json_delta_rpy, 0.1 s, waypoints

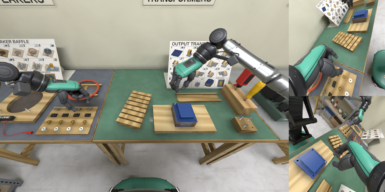R 479 -164 184, -1 1 -100, -27 96 1, 18, tips 15 31 125, 24 63 126, 6 64 125, -10 40 66, -22 39 60. L 401 264 165, -12 -12 -99, -71 70 1, 26, tips 15 -18 125, 15 -75 126, 6 -43 74, -10 -40 66, -22 -39 60. Base. Head 0 42. Camera 120 0 518, 68 0 -73, 0 -100 0

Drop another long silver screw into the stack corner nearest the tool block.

{"right": {"position": {"x": -2.1, "y": -5.0, "z": 31.7}, "rotation": {"roll": 0.1, "pitch": 0.6, "yaw": -0.6}, "grip": 0.19, "thumb": {"thumb_x": 0.0, "thumb_y": -0.2, "thumb_z": 0.0}, "index": {"index_x": 0.0, "index_y": 0.1, "index_z": 0.0}, "middle": {"middle_x": 0.0, "middle_y": -0.1, "middle_z": 0.0}, "ring": {"ring_x": 0.0, "ring_y": -0.1, "ring_z": -0.1}, "little": {"little_x": 0.2, "little_y": 0.0, "little_z": 0.1}}, "left": {"position": {"x": 0.1, "y": 0.0, "z": 0.5}, "rotation": {"roll": 0.0, "pitch": 0.0, "yaw": 0.3}, "grip": 0.28, "thumb": {"thumb_x": -0.1, "thumb_y": -0.2, "thumb_z": 0.0}, "index": {"index_x": 0.2, "index_y": -0.3, "index_z": 0.0}, "middle": {"middle_x": -0.3, "middle_y": 0.2, "middle_z": -0.1}, "little": {"little_x": 0.2, "little_y": 0.1, "little_z": 0.0}}, "base": {"forward": 0.4, "left": 0.5, "turn_left": 0.0}, "head": {"pan": -0.8, "tilt": -0.2}}
